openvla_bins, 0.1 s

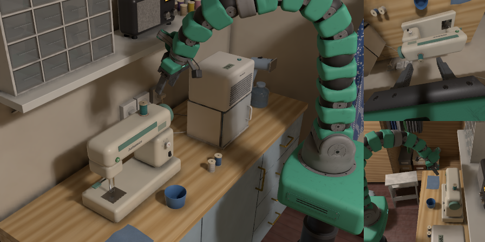R -53 -113 1387, -36 64 67, -57 42 -71, 60. Camera 1052, 1 -86 -51

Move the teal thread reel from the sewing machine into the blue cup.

122 131 142 133 124 131 140
